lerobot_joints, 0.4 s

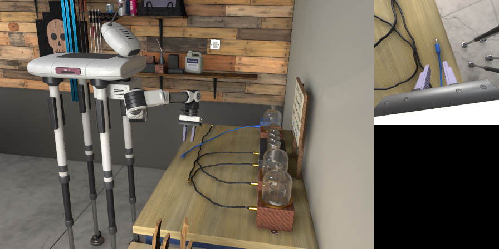R joints 77 114 -77 136 -72 100 158, 544 -91 80, -4 -35 -93, -99 14 -1, 31. Torso joints 544. Base. Camera 882 -1732 728, -19 93 -32, 98 21 1
{"j1.pos": 76.6, "j2.pos": 114.2, "j3.pos": -77.1, "j4.pos": 136.4, "j5.pos": -72.4, "j6.pos": 100.2, "j7.pos": 158.5, "grip.pos": 28, "t1.pos": 544.3, "forward.pos": 0.0, "left.pos": 0.0, "turn_left.pos": 0.0}

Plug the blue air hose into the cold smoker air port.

{"j1.pos": 81.9, "j2.pos": 112.2, "j3.pos": -80.4, "j4.pos": 138.9, "j5.pos": -77.1, "j6.pos": 98.7, "j7.pos": 156.6, "grip.pos": 28, "t1.pos": 544.3, "forward.pos": 0.1, "left.pos": -0.2, "turn_left.pos": 0.0}
